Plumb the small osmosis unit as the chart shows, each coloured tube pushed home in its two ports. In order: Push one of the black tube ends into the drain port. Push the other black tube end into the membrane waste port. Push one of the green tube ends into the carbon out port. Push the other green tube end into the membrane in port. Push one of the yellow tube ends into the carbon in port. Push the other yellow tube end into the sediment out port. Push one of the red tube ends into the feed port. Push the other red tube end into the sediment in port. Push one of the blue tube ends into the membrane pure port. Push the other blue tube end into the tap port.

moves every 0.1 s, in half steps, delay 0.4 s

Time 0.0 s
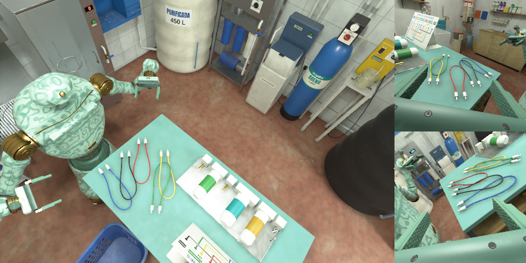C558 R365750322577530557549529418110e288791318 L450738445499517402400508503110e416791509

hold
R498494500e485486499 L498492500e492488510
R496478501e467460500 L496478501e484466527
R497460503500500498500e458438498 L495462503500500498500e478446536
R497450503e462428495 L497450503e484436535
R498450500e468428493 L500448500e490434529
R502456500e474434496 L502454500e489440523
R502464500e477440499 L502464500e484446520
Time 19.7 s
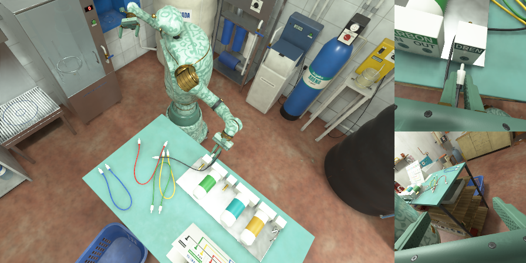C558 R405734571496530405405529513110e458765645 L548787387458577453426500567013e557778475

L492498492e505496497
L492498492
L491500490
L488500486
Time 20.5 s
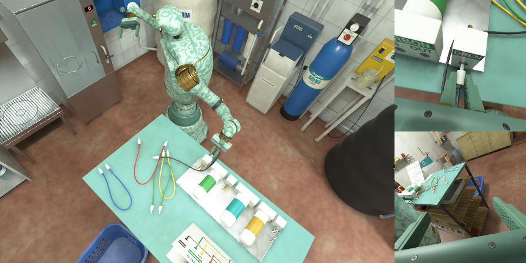C558 R405734572496530405405529513110e458765645 L546788385459578453425500566013e558777474

hold
hold
hold
hold
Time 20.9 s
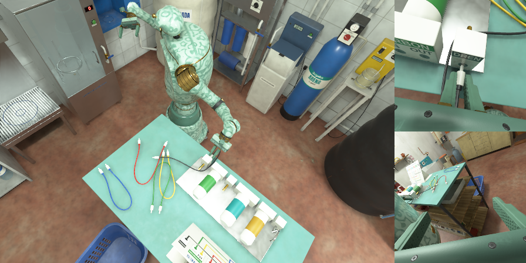C558 R405734571496530405405529513110e458765645 L546788385459578453425500566013e558777474

L500500502
L503500503
L503500503
L502500501
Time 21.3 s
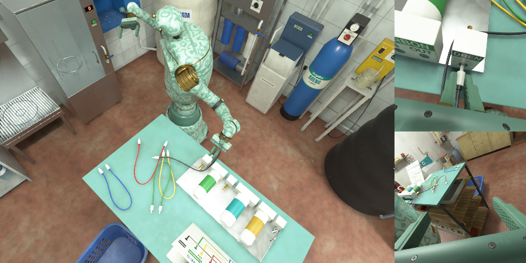C558 R405734571496530405405529513110e458765645 L546788384459578453425500566013e558777474

hold
hold
hold
hold
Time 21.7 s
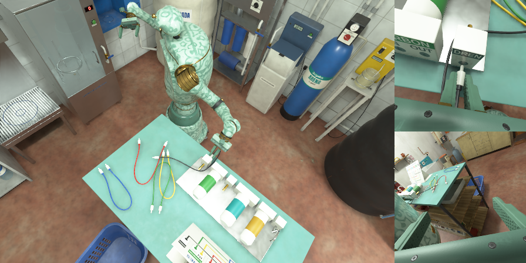C558 R405734571496530405405529513110e458765645 L547788385459578453425500566013e558777475

L498500499
L497500497
L497500497
L497500497
L497500495
L497500495
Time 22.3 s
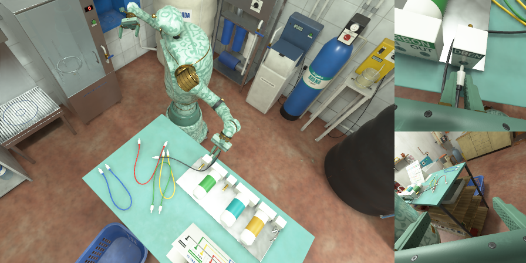C558 R405734571496530405405529513110e458765645 L547788385459578453425500566013e558777475

L497500495499500502500
hold
L497500495498500500500
hold
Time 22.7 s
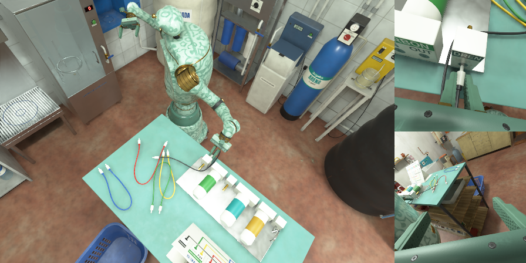C558 R405734571496530405405529513110e458765645 L546788384459578453425500566013e558777474

hold
hold
L497498495
hold
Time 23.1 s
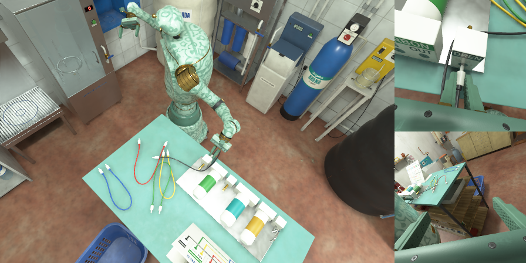C558 R405734571496530405405529513110e458765645 L546788384459578453425500566013e558777474

hold
L493500498
hold
L493502498
L493504498
L495506497
L495506495
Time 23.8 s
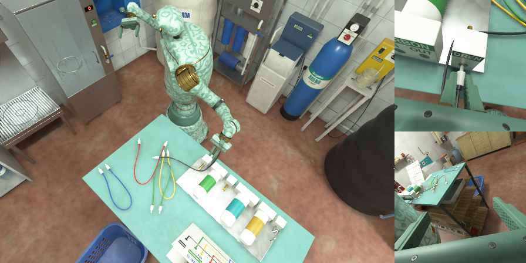C558 R405734571496530405405529513110e458765645 L546788384459578453425500566013e558777474

L496504493
L498504492
L498502492
L500500492
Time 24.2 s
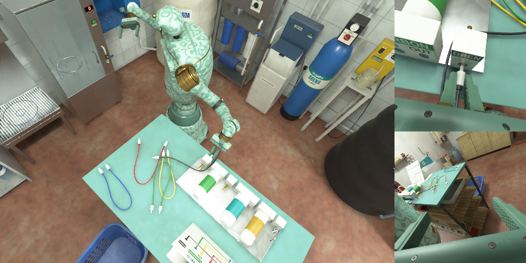C558 R405734571496530405405529513110e458765645 L546788385459578452425501566013e558777474

L500500492
L500500492
L498498492
L495496495
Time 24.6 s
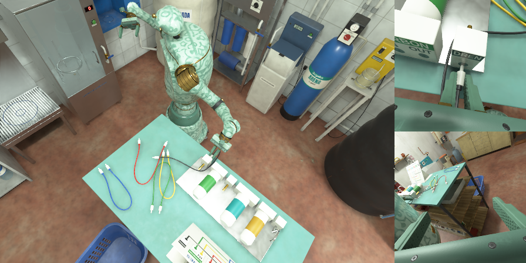C558 R405734571496530405405529513110e458765645 L546788385458578453425500566013e558777474

L495496497
L493496498
L492498500
L490500500
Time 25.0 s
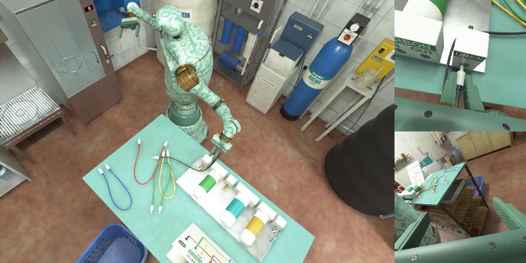C558 R405734571496530405405529513110e458765645 L547788384459578453425500566013e559777473

hold
L497500497
L497500495498502500500
hold
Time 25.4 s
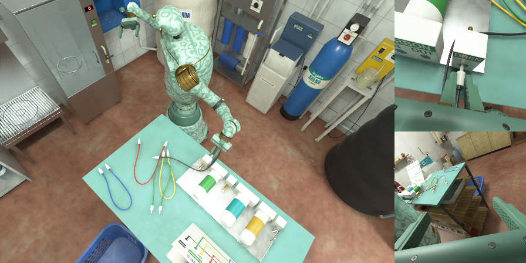C558 R405734571496530405405529513110e458765645 L546787384459578453425500566013e559777474

hold
hold
L495504495
L493504498
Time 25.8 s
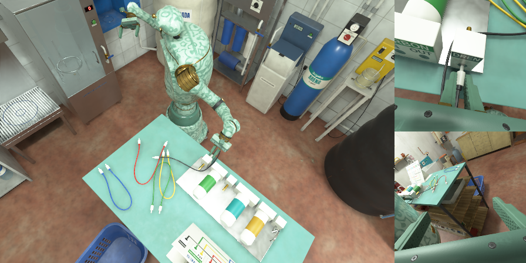C558 R405734571496530405405529513110e458765645 L546787384459578453425501566013e558777474

L493506498
L493508498
L493512498
L491512498
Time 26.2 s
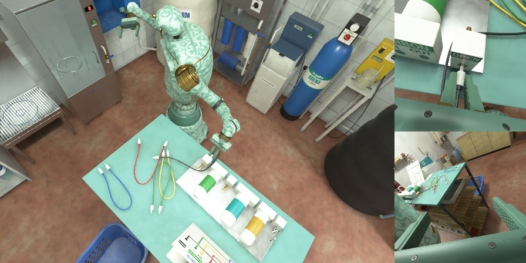C558 R405734571496530405405529513110e458765645 L546787385459578452425501566013e558777474

L493514498
hold
L495508495
L498506492
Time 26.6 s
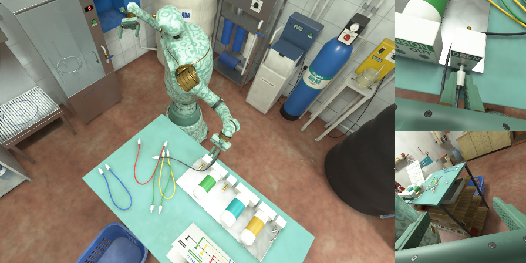C558 R405734571496530405405529513110e458765645 L546788385459577451425502566014e557777475

L500504492
L500500492
L502498491
L502498491
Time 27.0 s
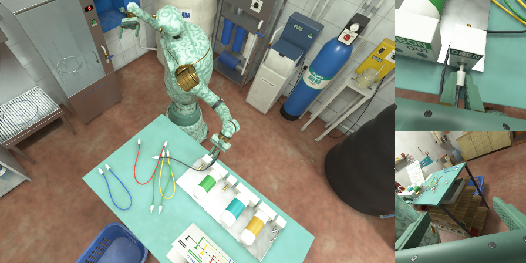C558 R405734571496530405405529513110e458765645 L546789385459578452425501566014e557777475

L500498492
L498498492
L499496494
L499496494
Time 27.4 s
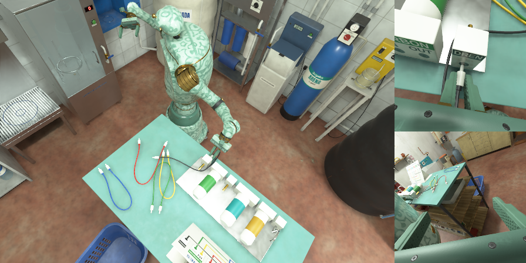C558 R405734571496530405405529513110e458765645 L546789384459578453425501566014e558777474

hold
L495496495
L495496497
hold
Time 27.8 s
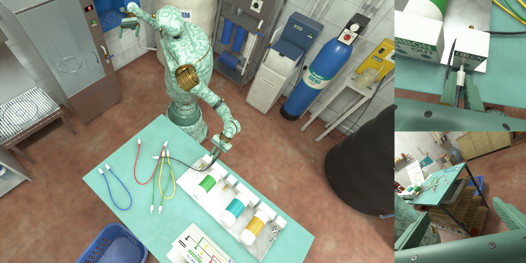C558 R405734571496530405405529513110e458765645 L547788384459578453425501566014e559776474

L495498497
L493496498
L492496500
hold
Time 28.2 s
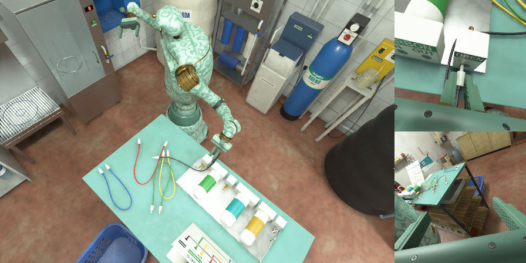C558 R405734571496530405405529513110e458765645 L547787384459578453425501566014e559776474

hold
L492500500
hold
hold
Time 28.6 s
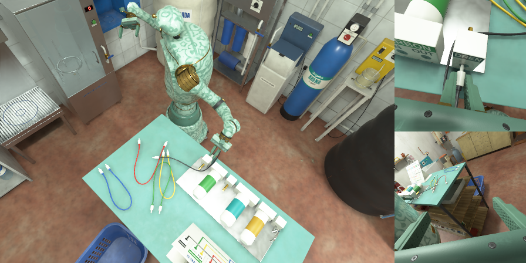C558 R405734571496530405405529513110e458765645 L546787384460578452425501566014e559776474

L495500497
L497500497498500500500
L497500497498500499500
hold
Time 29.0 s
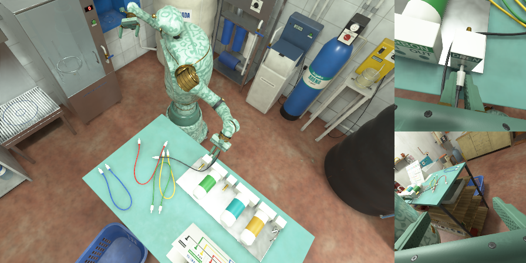C558 R405734571496530405405529513110e458765645 L546787384460578452425501566014e559776474

L497500497
L495500495500500500500
hold
L495500495500500500500
